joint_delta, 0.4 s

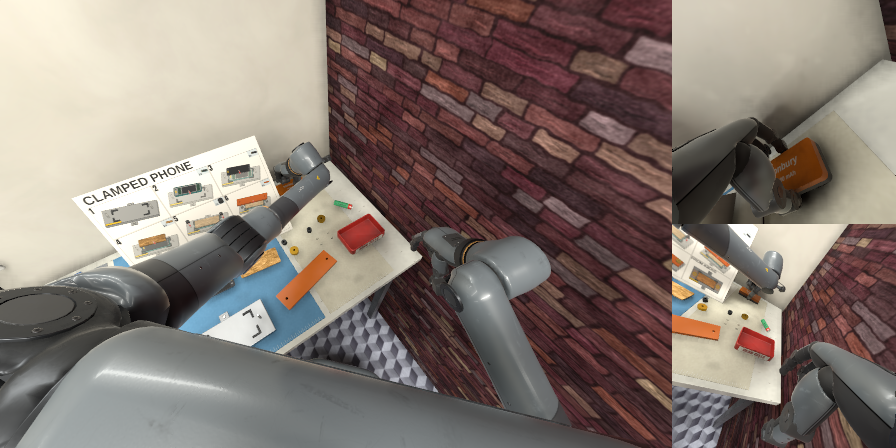R joints -12 27 -28 143 10 -81 15, 404 -134 989, 1 0 -100, 91 42 1, 46, tips 17 4 124, 27 88 125, 6 44 75, -13 40 67. L joints 42 11 -23 39 -13 -73 78, 684 305 842, -12 10 -99, -58 -81 -1, 29, tips 14 -13 124, 26 -73 125, 6 -44 68, -13 -40 59. Torso joints 763. Base. Head 12 56. Camera 120 15 1506, 55 12 -83, 21 -98 0

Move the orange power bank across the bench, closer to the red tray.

R500500500500500500500501t500500500i500500500m500500500r500499499 L418508471722493353500485t507467493i497532489m500500497r500499498 B500500500 E500500
